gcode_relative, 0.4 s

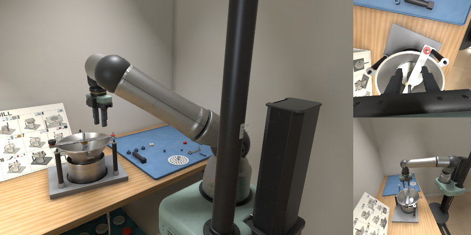R 588 162 241, 0 1 -100, -97 -26 0, 39. Base. Camera -352 550 567, 72 -63 -29, -65 -76 2

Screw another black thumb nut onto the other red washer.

G91 G1 X-9.2 Y-93.1 Z-14.7 A-0.1 B0.1 C-2.2 S38.9
